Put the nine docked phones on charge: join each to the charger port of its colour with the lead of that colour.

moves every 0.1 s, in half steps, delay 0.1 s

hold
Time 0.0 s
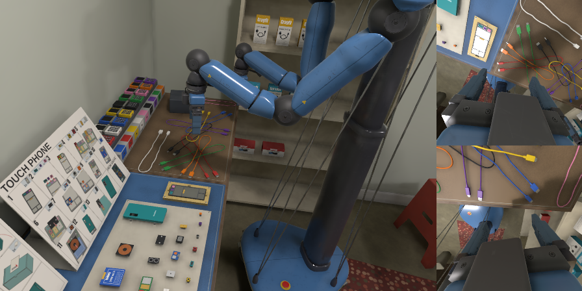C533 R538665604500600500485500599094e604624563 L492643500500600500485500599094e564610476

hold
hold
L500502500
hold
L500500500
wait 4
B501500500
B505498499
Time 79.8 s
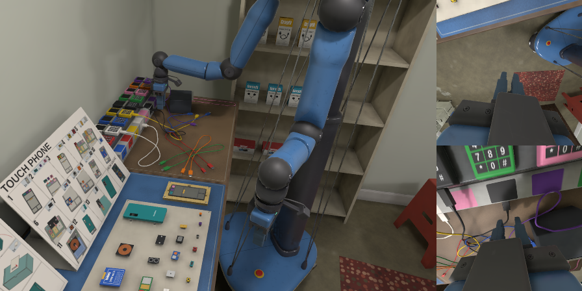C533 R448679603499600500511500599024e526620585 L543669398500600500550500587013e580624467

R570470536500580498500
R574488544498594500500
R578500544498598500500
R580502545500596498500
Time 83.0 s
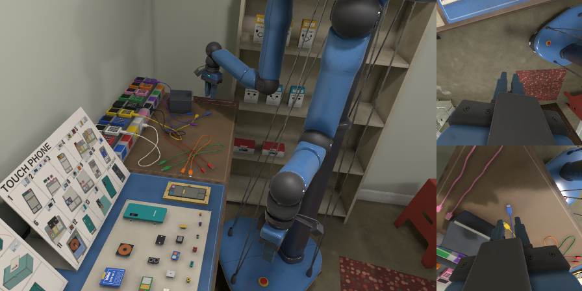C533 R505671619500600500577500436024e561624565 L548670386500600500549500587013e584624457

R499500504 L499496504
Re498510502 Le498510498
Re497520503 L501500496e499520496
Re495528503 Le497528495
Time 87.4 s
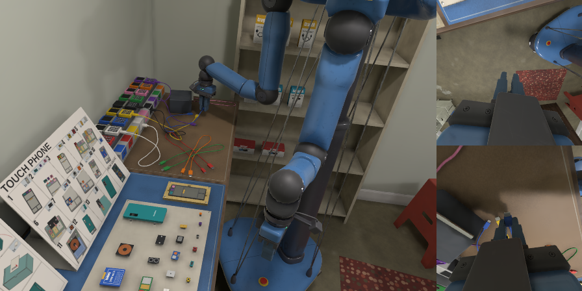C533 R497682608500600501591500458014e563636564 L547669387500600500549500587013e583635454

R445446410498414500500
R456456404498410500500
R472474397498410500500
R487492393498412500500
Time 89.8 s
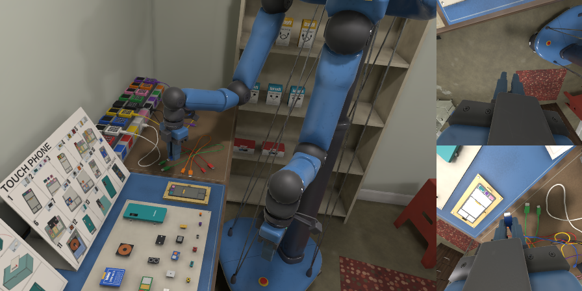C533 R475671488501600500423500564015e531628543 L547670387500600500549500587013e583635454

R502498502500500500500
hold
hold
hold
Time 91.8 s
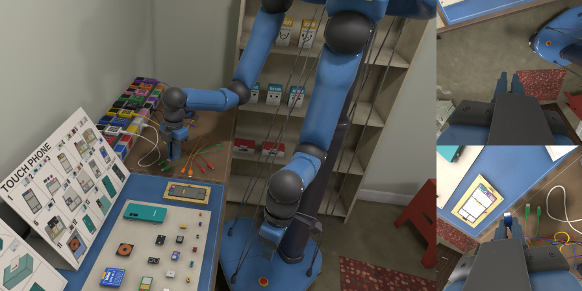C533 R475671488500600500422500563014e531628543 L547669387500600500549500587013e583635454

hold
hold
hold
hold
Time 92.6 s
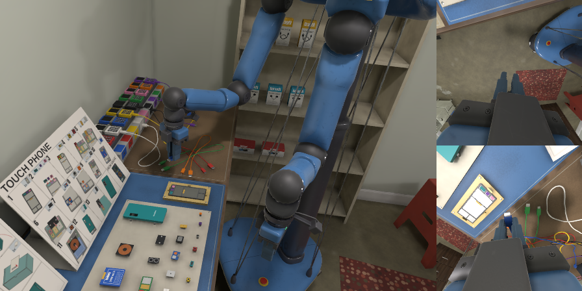C533 R475671488500600500422500563014e531628543 L547669387500600500549500587013e583635454

hold
hold
hold
hold
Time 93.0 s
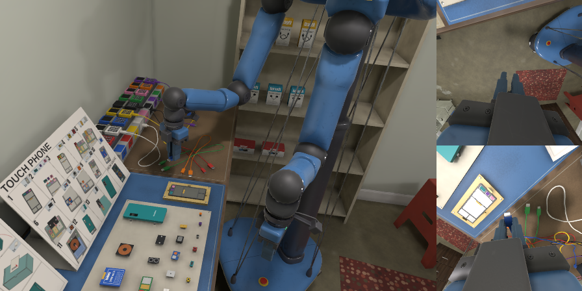C533 R475671488500600500422500563014e531628543 L547669387500600500549500587013e583635454

hold
hold
hold
hold
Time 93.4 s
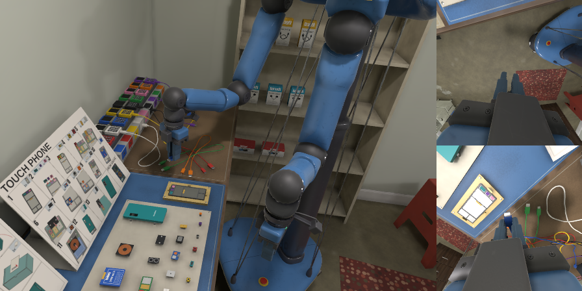C533 R475671488500600500422500563014e531628543 L547669387500600500549500587013e583635454

hold
hold
hold
hold
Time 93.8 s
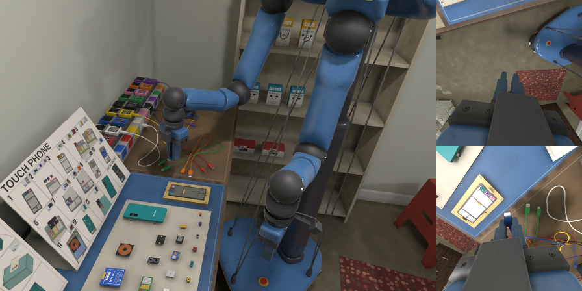C533 R475671488500600500422500563014e531628543 L547669387500600500549500587013e583635454

hold
hold
hold
hold
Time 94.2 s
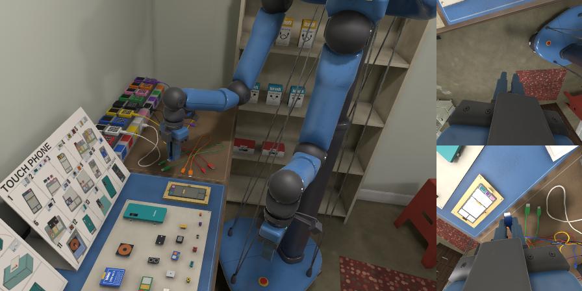C533 R475671488500600500422500563014e531628543 L547669387500600500549500587013e583635454

hold
hold
hold
hold
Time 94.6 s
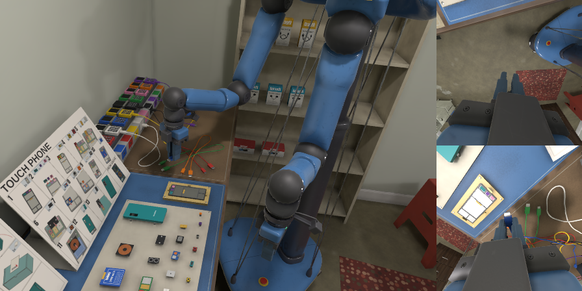C533 R475671488500600500422500563014e531628543 L547669387500600500549500587013e583635454

hold
hold
hold
hold
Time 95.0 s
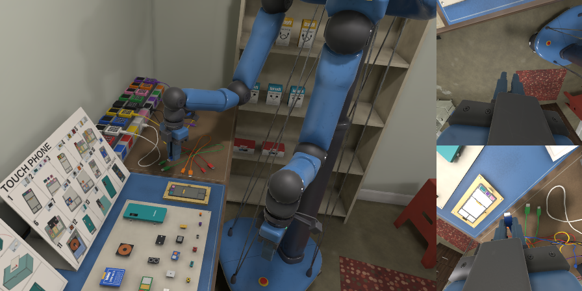C533 R475671488500600500422500563014e531628543 L547669387500600500549500587013e583635454

hold
hold
hold
hold
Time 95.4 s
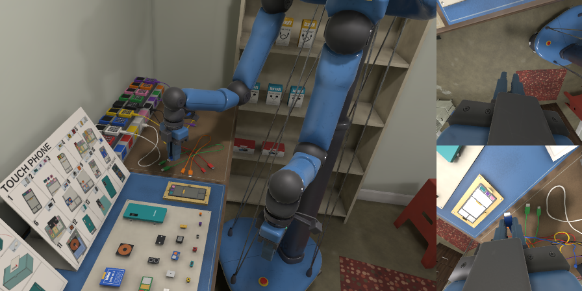C533 R475671488500600500422500563014e531628543 L547669387500600500549500587013e583635454

hold
hold
hold
hold
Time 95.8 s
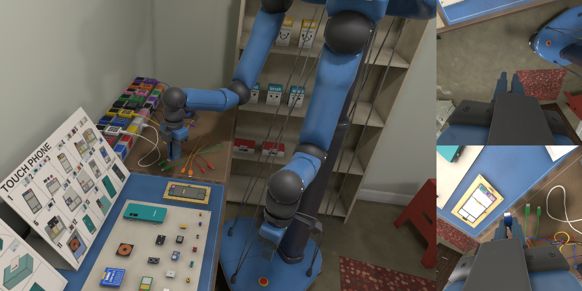C533 R475671488500600500422500563014e531628543 L547669387500600500549500587013e583635454

hold
hold
hold
hold
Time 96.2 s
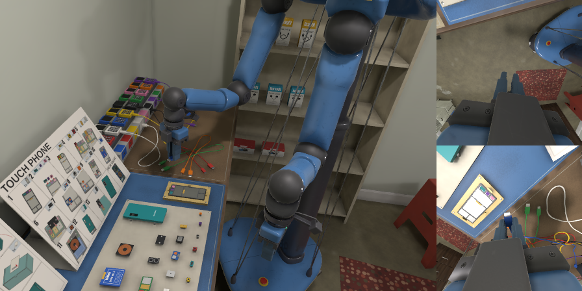C533 R475671488500600500422500563014e531628543 L547669387500600500549500587013e583635454

hold
hold
hold
hold
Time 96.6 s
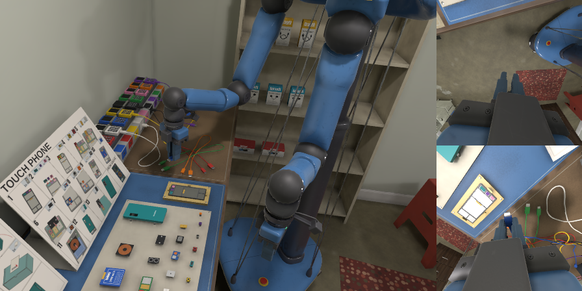C533 R475671488500600500422500563014e531628543 L547669387500600500549500587013e583635454

hold
hold
hold
hold
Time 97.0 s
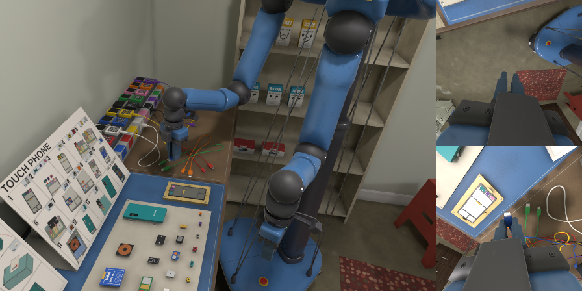C533 R475671488500600500422500563014e531628543 L547669387500600500549500587013e583635454

hold
hold
hold
R492498480
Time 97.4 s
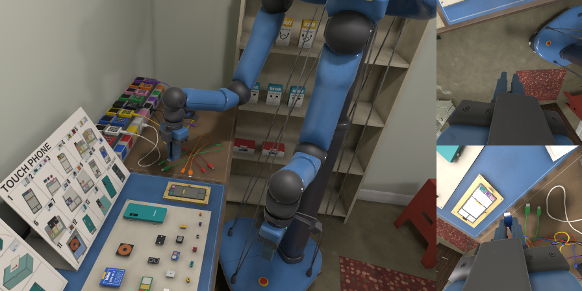C533 R475671488500600500422500563014e531628543 L547669387500600500549500587013e583635454

R486498462
R488498471
hold
hold
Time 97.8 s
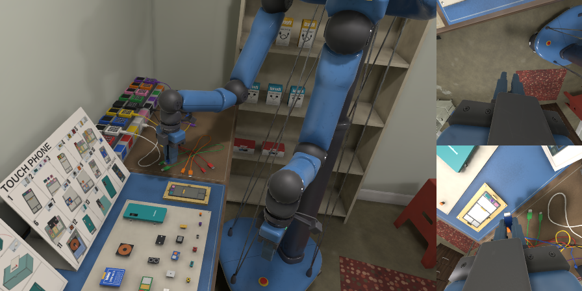C533 R473671483500600500422500563014e528626539 L547670387500600500549500587013e583635454

L502498502
hold
hold
hold
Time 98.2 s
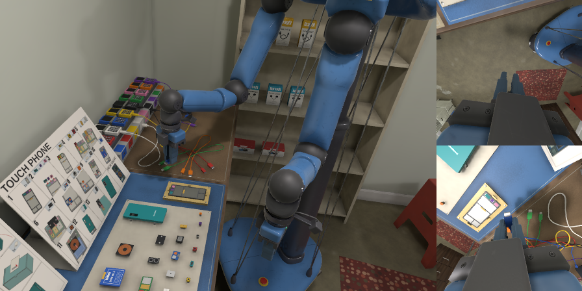C533 R473671483500600500422500563014e528626539 L547669387500600500549500587013e583635454

hold
R492498480
R486496462
R490496473
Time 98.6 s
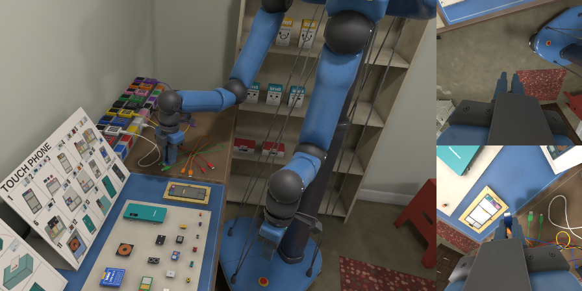C533 R471671480500600500422500563014e527625537 L547669387500600500549500587013e583635454

hold
R500500500
hold
hold
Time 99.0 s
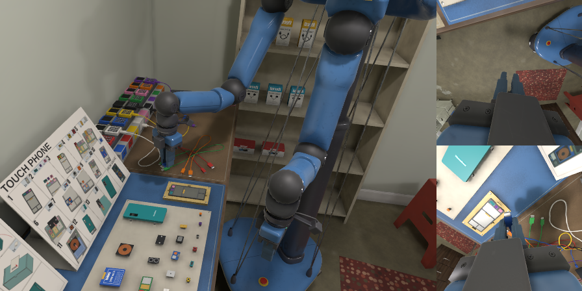C533 R471671478500600500422500563014e525623535 L547670387500600500549500587013e583635454

hold
R498500502500502500500
R490500510500510500500
R478500524500522500500
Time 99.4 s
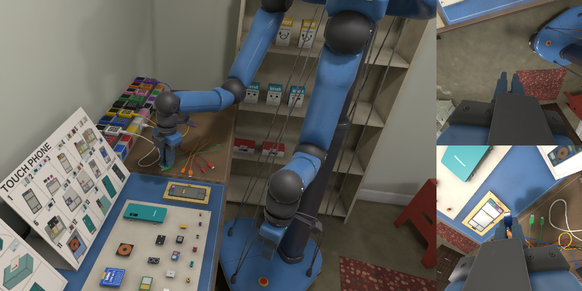C533 R470671478500600500423500564014e525623535 L547669387500600500549500587013e583635454

R460500542500538500500
R444500557500552500500
R428500574500566500500
R419502584500574500500
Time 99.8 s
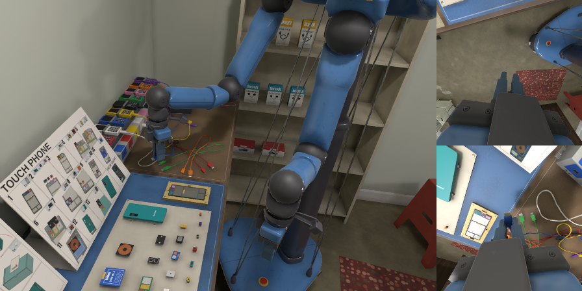C533 R460671489500600500449500586014e522623538 L547669387500600500549500587013e583635454

R420502582502574500500
R428504574502568500500
R446516556500552502500
R465528535500534502500
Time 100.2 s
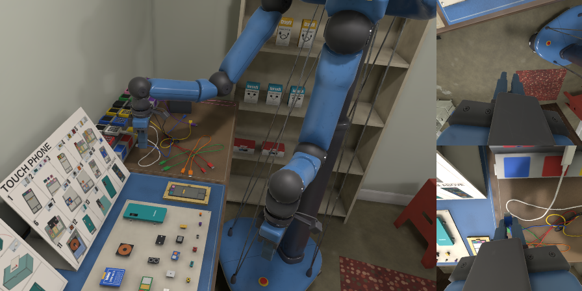C533 R443672506501600500500500600014e514620543 L547669387500600500549500587013e583635454

R483528519502516500500
R493524505
R490534500
R481546502
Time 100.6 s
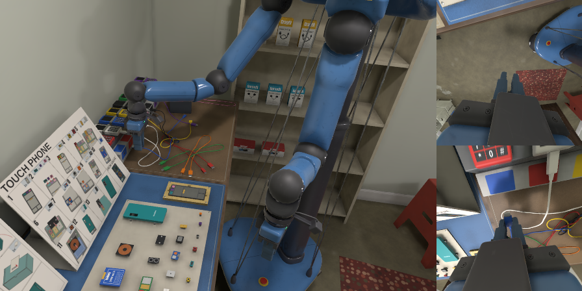C533 R439679509501600500511500599014e511619545 L547669387500600500549500587013e583635454

R474540504
R474528504
R481514502
R492506500
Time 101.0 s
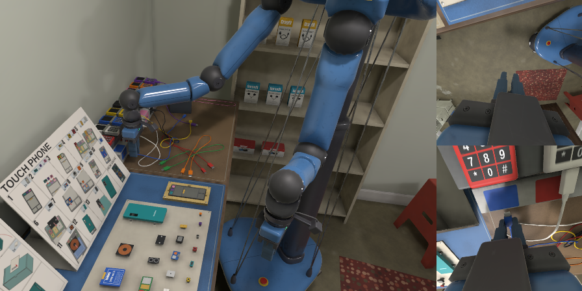C533 R434687510501600500511500599014e506615544 L547669387500600500549500587013e583635454

hold
hold
hold
hold
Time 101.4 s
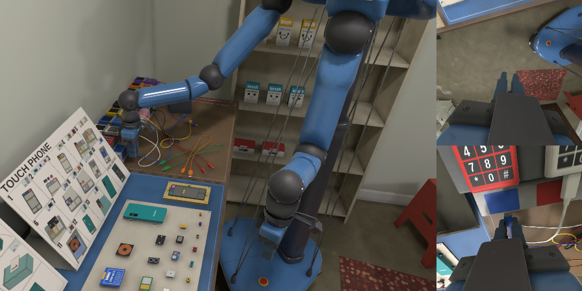C533 R433687510500600500511500599014e504614543 L547669387500600500549500587013e583635454

R494500501
R487498501
R487498501
R487498501
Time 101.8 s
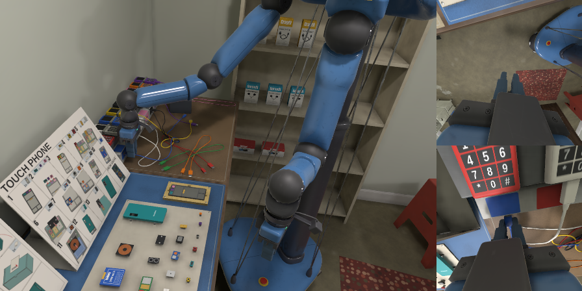C533 R432687510500600500511500599014e503613543 L547669387500600500549500587013e583635454

R487500501
R485500503
R481500504499500504500
R475500502
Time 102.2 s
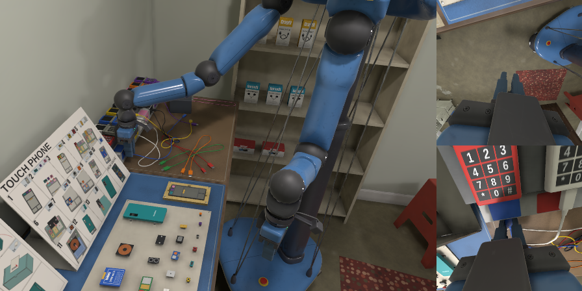C533 R430687510501600500511500599014e500610542 L548669387500600500549500587013e583635454

R475500502
R473500502501500506500
hold
R475500502
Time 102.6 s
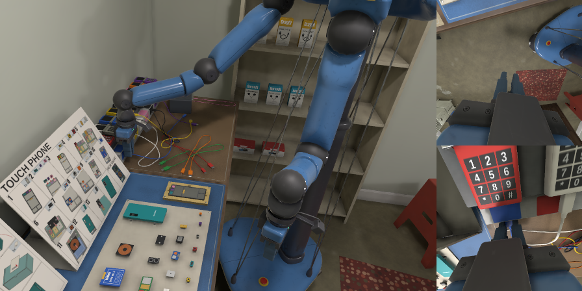C533 R429687511500600501511499599014e498608542 L548669387500600500549500587013e583635454

R485500503499500504500
R494500501498500502500
R500500500
R502500500
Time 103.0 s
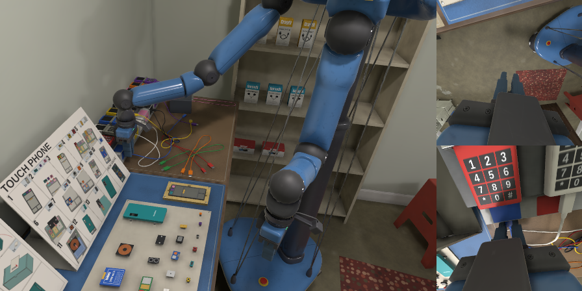C533 R429687511501600500511500599014e499610542 L547669387500600500549500587013e583635454

R502500500
hold
hold
hold
R502500500500500498510
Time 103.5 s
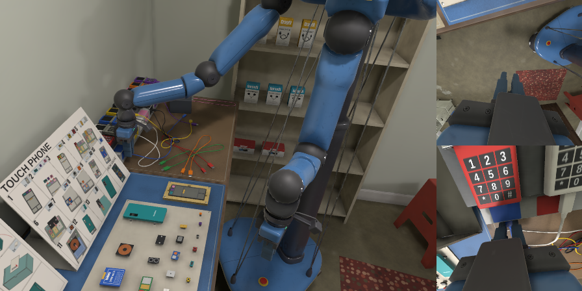C533 R429687511500600500511500599014e500611543 L547669387500600500549500587013e583635454

hold
R502500500500500500500
R502500500
R504498499500500500496
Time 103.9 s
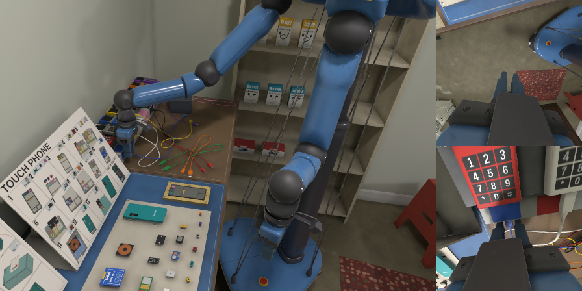C533 R429687511500600500511500599024e500611543 L547669387500600500549500587013e583635454

R517490498
R531478497
R542452497
R545432502500504500500
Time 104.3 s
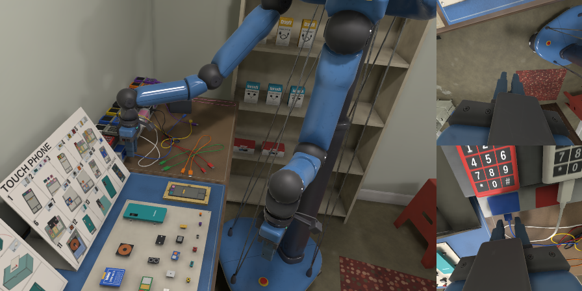C533 R433685510500600500511500599022e505615544 L547669387500600500549500587013e583635454

R543438538500522500500
R537456580500542498500
R536478605500554498500
R538494613500560500500
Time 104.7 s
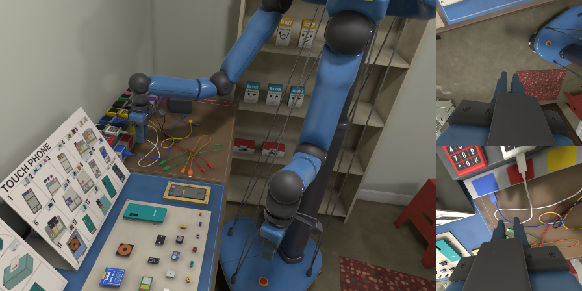C533 R442672518500600500527500596020e515623550 L547670387500600500549500587013e583635454

R539500616500562498500
R542500614500562498500
R542500614502562500500
R540500614502562498500
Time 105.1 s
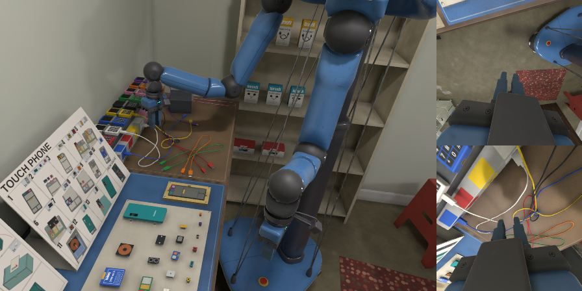C533 R451671544500600499568501574020e527630561 L547669387500600500549500587013e583635454

R540502614500560498500
R539502616500560500500
R539500616502562500500
R539500616502562498500
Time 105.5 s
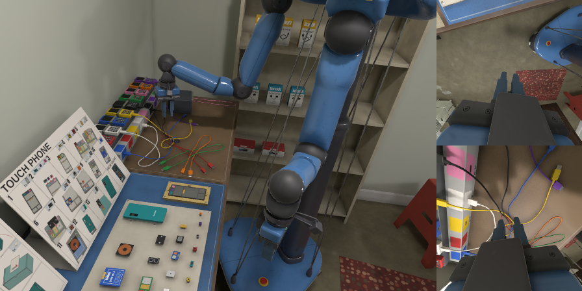C533 R460671569500600499594501535020e537634568 L547669387500600500549500587013e583635454

R540500614502560498500
R540502614502560498500
R537510607502556500500
R532524593500548500500
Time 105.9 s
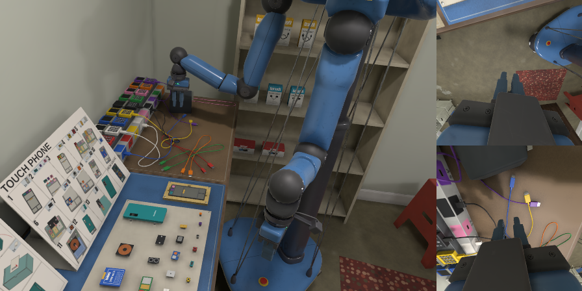C533 R469671594500600500599500489020e543635573 L547669387500600500549500587013e583635454

R521540562500534498500
R509548533502518498500
R503536513502506500500
R502518502
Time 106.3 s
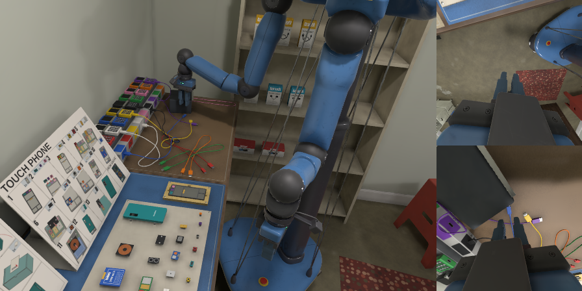C533 R474679608500600499593499463020e545635574 L547669387500600500549500587013e583635454

R500508500
R500504500
hold
hold
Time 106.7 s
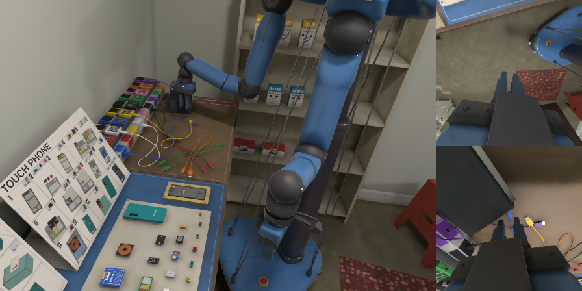C533 R474682608500600500593500463020e546635574 L547669387500600500549500587013e583635454

hold
R499518496
R497536493500502500500
R498548491
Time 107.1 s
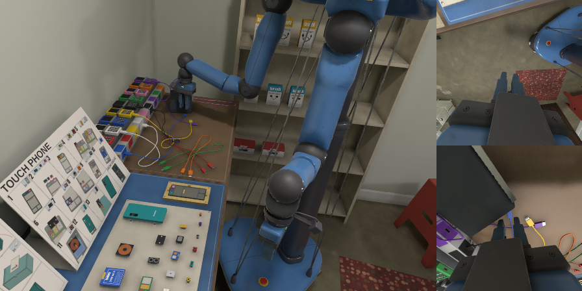C533 R474683608500600500593500463020e546635574 L547669387500600500549500587013e583635454

R497550493500502500500
R499538496
R500520500502500500479
R500508500
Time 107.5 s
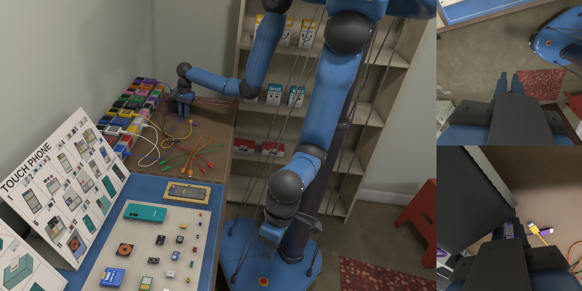C533 R474693607500600500592499461020e546635574 L547669387500600500549500587013e583635454

hold
R502500500
hold
hold
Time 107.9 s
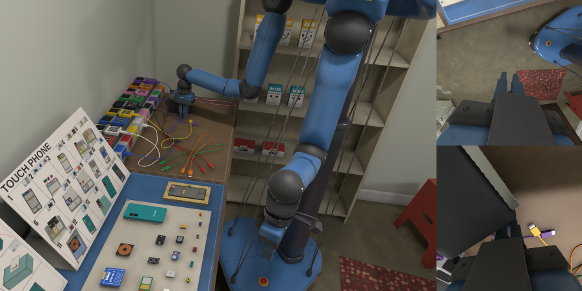C533 R474694607500600501592500462011e547635573 L547669387500600500549500587013e583635454

R500496500
R498480498
R495460493498494500500
R483440478498478500500
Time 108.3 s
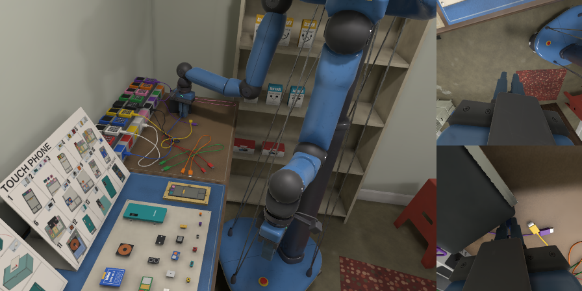C533 R474691606500600500593500462010e547635573 L547669387500600500549500587013e583635454

R470430458500462500500
R458426439500446500500
R451430427500436500500
R444452420500428500500
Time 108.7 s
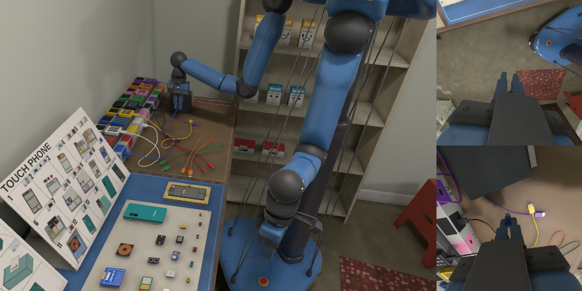C533 R466676596500600501600500495010e542634573 L547669387500600500549500587013e583635454

R441480415498424500500
R439494414498422500500
R439500414498422500500
R439502414498422500500
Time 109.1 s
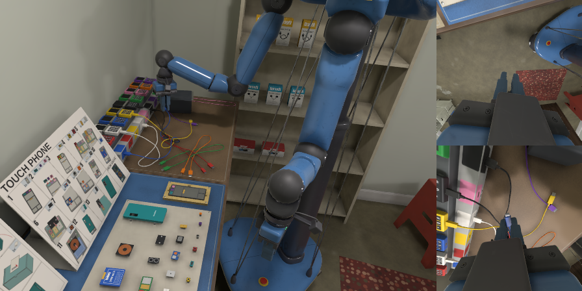C533 R453671577500600500586500552010e532632571 L547669387500600500549500587013e583635454

R439502414500422502500
R439502414500422502500
R441502417500424500500
R444504432498438500500
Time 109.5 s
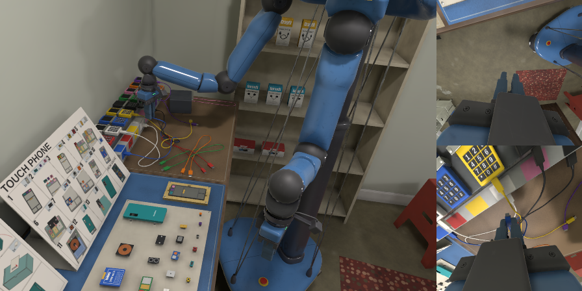C533 R439672558500600501541499591010e520627565 L547669387500600500549500587013e583635454

R446508451498454502500
R454510475500472502500
R466510494
R479506501
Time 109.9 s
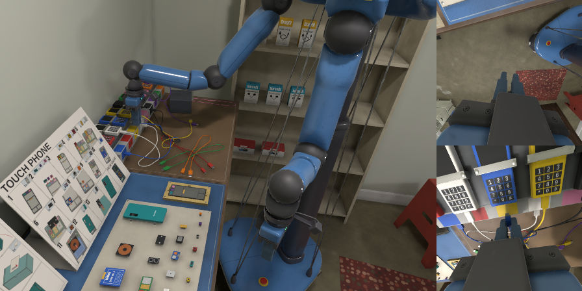C533 R428674548500600501511499599010e508621561 L547670387500600500549500587013e583635454

R491502502
hold
R500498500500500500500
hold
hold
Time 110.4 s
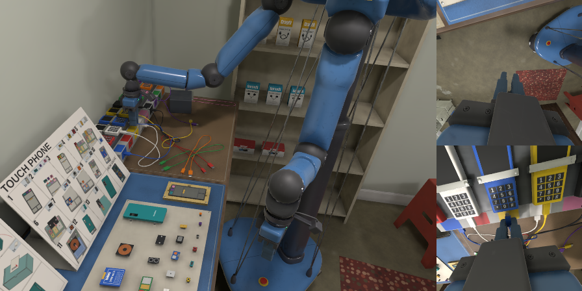C533 R426675549500600500512500599010e505619560 L547669387500600500549500587013e583635454

R496500501
R489500502
R487498501
R489500502
